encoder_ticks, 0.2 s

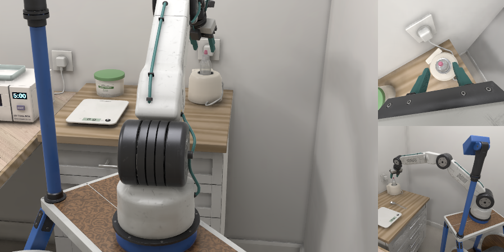R joints -46 51 53 -13 46 25, 883 597 206, 47 25 -85, 47 -88 0, 56. Camera -284 -786 665, 57 72 -39, 78 -62 1
1520,2628,2649,1896,2572,2336,56

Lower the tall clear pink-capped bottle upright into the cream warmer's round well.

1516,2583,2679,1897,2589,2336,56
